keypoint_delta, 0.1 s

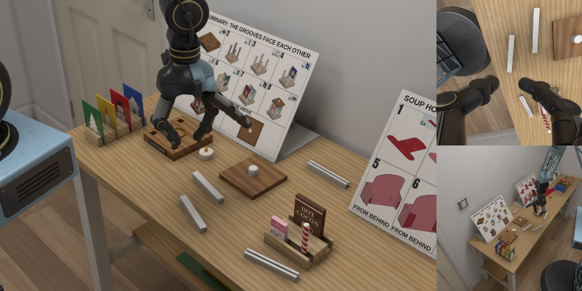R -71 654 992, -2 100 0, 90 2 43, 27, tips 0 -27 175, 30 124 157, 0 24 178, -30 124 157. Camera 875, 0 57 82, 100 1 0

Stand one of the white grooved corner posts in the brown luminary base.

R499523500496500497504500501t500499500i500500500m500500500r500500500
